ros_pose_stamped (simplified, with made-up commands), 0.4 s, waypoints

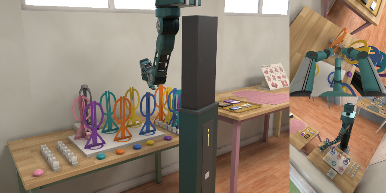R 463 -368 1035, -16 -55 -82, -96 28 0, 24, tips 0 -20 153, 18 10 153, -18 10 152. Base. Camera -784 1216 1416, 63 -74 -22, -76 -65 -2
pose: {position: {x: 0.4634, y: -0.3681, z: 1.0349}, orientation: {x: 0.572, y: -0.763, z: 0.180, w: 0.242}}
gripper: {position: 0.0244}
thumb: {thumb_x: 0.0000, thumb_y: -0.0204, thumb_z: 0.1527}
index: {index_x: 0.0180, index_y: 0.0104, index_z: 0.1525}
middle: {middle_x: -0.0176, middle_y: 0.0102, middle_z: 0.1522}
base: {forward: 0.0000, left: 0.0000, turn_left: 0.000}

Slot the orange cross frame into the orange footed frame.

pose: {position: {x: 0.4618, y: -0.3751, z: 1.0235}, orientation: {x: 0.581, y: -0.756, z: 0.182, w: 0.240}}
gripper: {position: 0.0146}
thumb: {thumb_x: 0.0000, thumb_y: -0.0144, thumb_z: 0.1527}
index: {index_x: 0.0140, index_y: 0.0074, index_z: 0.1525}
middle: {middle_x: -0.0136, middle_y: 0.0082, middle_z: 0.1522}
base: {forward: -0.0002, left: 0.0000, turn_left: 0.000}
